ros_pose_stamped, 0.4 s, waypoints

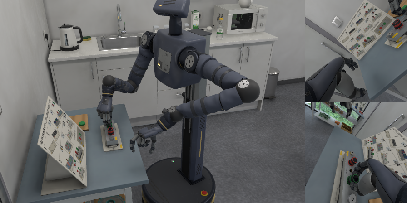R 458 -31 81, 0 0 -100, 64 77 0, 21, tips 15 28 124, 24 64 125, 6 64 125, -11 43 56, -22 42 51. L 439 329 122, 34 10 -94, -89 36 -29, 66, tips 15 -6 125, 24 -87 125, 7 -87 125, -10 -40 66, -21 -39 59. Base. Camera 873 1213 897, -43 -77 -48, -87 50 -2
right_pose: {position: {x: 0.4580, y: -0.0305, z: 0.0810}, orientation: {x: 0.342, y: 0.940, z: 0.002, w: 0.000}}
right_gripper: {position: 0.0210}
right_thumb: {thumb_x: 0.0145, thumb_y: 0.0279, thumb_z: 0.1241}
right_index: {index_x: 0.0241, index_y: 0.0635, index_z: 0.1249}
right_middle: {middle_x: 0.0060, middle_y: 0.0642, middle_z: 0.1254}
right_ring: {ring_x: -0.0106, ring_y: 0.0426, ring_z: 0.0558}
right_little: {little_x: -0.0220, little_y: 0.0418, little_z: 0.0510}
left_pose: {position: {x: 0.4391, y: 0.3287, z: 0.1218}, orientation: {x: -0.564, y: 0.806, z: -0.059, w: 0.169}}
left_gripper: {position: 0.0657}
left_thumb: {thumb_x: 0.0153, thumb_y: -0.0061, thumb_z: 0.1245}
left_index: {index_x: 0.0241, index_y: -0.0868, index_z: 0.1254}
left_middle: {middle_x: 0.0069, middle_y: -0.0868, middle_z: 0.1254}
left_ring: {ring_x: -0.0098, ring_y: -0.0401, ring_z: 0.0657}
left_little: {little_x: -0.0212, little_y: -0.0387, little_z: 0.0594}
base: {forward: 0.0000, left: 0.0000, turn_left: 0.000}

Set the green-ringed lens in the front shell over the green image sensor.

right_pose: {position: {x: 0.4579, y: -0.0303, z: 0.0791}, orientation: {x: 0.323, y: 0.946, z: 0.000, w: 0.000}}
right_gripper: {position: 0.0254}
right_thumb: {thumb_x: 0.0144, thumb_y: 0.0244, thumb_z: 0.1243}
right_index: {index_x: 0.0242, index_y: 0.0661, index_z: 0.1252}
right_middle: {middle_x: 0.0061, middle_y: 0.0668, middle_z: 0.1256}
right_ring: {ring_x: -0.0108, ring_y: 0.0429, ring_z: 0.0555}
right_little: {little_x: -0.0213, little_y: 0.0410, little_z: 0.0517}
left_pose: {position: {x: 0.4391, y: 0.3293, z: 0.1217}, orientation: {x: -0.564, y: 0.806, z: -0.059, w: 0.169}}
left_gripper: {position: 0.0658}
left_thumb: {thumb_x: 0.0154, thumb_y: -0.0064, thumb_z: 0.1245}
left_index: {index_x: 0.0240, index_y: -0.0862, index_z: 0.1253}
left_middle: {middle_x: 0.0068, middle_y: -0.0870, middle_z: 0.1254}
left_ring: {ring_x: -0.0098, ring_y: -0.0402, ring_z: 0.0658}
left_little: {little_x: -0.0209, little_y: -0.0387, little_z: 0.0595}
